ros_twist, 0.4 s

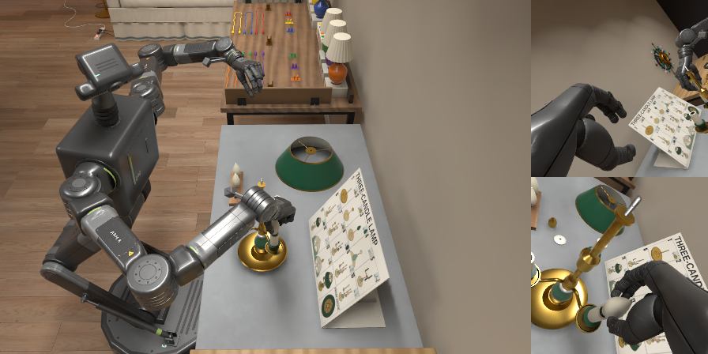R 506 -90 241, 0 0 -100, 38 92 0, 23, tips 14 28 124, 24 66 125, 7 66 124, -10 40 61, -21 40 55. L 364 373 395, 48 -52 -70, -48 51 -71, 40, tips 15 -19 125, 23 -74 126, 6 -74 125, -10 -40 66, -21 -39 60. Base. Camera 612 -890 1197, -12 72 -69, 99 16 0

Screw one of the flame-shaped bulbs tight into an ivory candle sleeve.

right_twist: {linear: {x: -0.001, y: 0.000, z: -0.002}, angular: {x: 0.00, y: 0.00, z: -0.64}}
right_gripper: {position: 0.009}
right_thumb: {thumb_x: 0.001, thumb_y: -0.016, thumb_z: 0.006}
right_index: {index_x: 0.001, index_y: 0.012, index_z: 0.003}
right_middle: {middle_x: 0.001, middle_y: 0.007, middle_z: 0.004}
right_ring: {ring_x: 0.000, ring_y: 0.002, ring_z: -0.008}
right_little: {little_x: -0.001, little_y: 0.004, little_z: -0.006}
left_twist: {linear: {x: 0.001, y: 0.001, z: 0.000}, angular: {x: 0.00, y: 0.00, z: 0.00}}
left_gripper: {position: 0.040}
left_thumb: {thumb_x: 0.000, thumb_y: 0.000, thumb_z: 0.000}
left_index: {index_x: 0.000, index_y: 0.000, index_z: 0.000}
left_middle: {middle_x: 0.000, middle_y: 0.000, middle_z: 0.000}
left_ring: {ring_x: 0.000, ring_y: 0.000, ring_z: 0.000}
left_little: {little_x: 0.000, little_y: 0.000, little_z: 0.000}
cmd_vel: {linear: {x: 0.000, y: 0.000}, angular: {z: 0.000}}
